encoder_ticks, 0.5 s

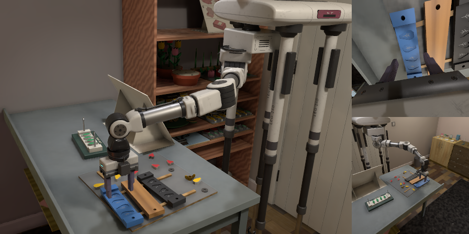R joints -51 91 102 60 -97 -80 75, 847 247 78, 0 -1 -100, -99 -13 1, 66. Torso joints 681. Base. Camera 1135 1133 677, -45 -82 -35, -88 47 3
1462,3081,3208,2726,941,1134,2903,66,681,0,0,2048

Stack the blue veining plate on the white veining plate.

1464,3057,3213,2719,963,1152,2935,66,681,0,0,2048
